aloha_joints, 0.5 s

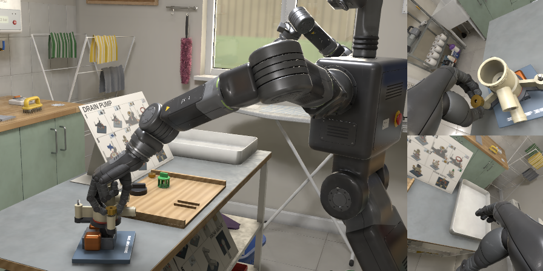R joints 97 51 -59 125 -102 106 -113, 391 -190 370, 0 0 -100, 100 0 0, 96, tips 15 -12 123, 21 106 124, 4 106 125, -13 107 122, -28 104 102. L joints 44 110 -69 110 56 -46 75, 300 623 132, -1 0 -100, -65 -76 0, 18, tips 14 -30 124, 23 -63 125, 7 -64 124, -10 -43 56, -22 -41 51. Torso joints 367. Base. Camera -451 1283 539, 59 -77 -23, -79 -61 4
[0.768, 1.917, -1.206, 1.915, 0.975, -0.806, 1.311, 0.19, 0.014, -0.030, 0.124, 0.023, -0.063, 0.125, 0.007, -0.064, 0.124, -0.010, -0.043, 0.056, -0.022, -0.041, 0.051, 1.685, 0.891, -1.027, 2.177, -1.782, 1.845, -1.975, 1.00, 0.015, -0.012, 0.123, 0.021, 0.106, 0.124, 0.004, 0.106, 0.125, -0.013, 0.107, 0.122, -0.028, 0.104, 0.102, 0.367, 0.000, 0.000, 0.000]

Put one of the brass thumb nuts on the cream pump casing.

[0.512, 2.018, -1.157, 1.813, 1.492, -0.287, 0.550, 0.05, 0.014, -0.032, 0.124, 0.023, -0.063, 0.125, 0.007, -0.065, 0.124, -0.010, -0.043, 0.055, -0.021, -0.041, 0.052, 1.686, 0.890, -1.027, 2.177, -1.782, 1.846, -1.974, 1.00, 0.015, -0.012, 0.123, 0.021, 0.106, 0.124, 0.004, 0.106, 0.125, -0.013, 0.107, 0.122, -0.028, 0.104, 0.102, 0.367, 0.000, 0.000, 0.000]
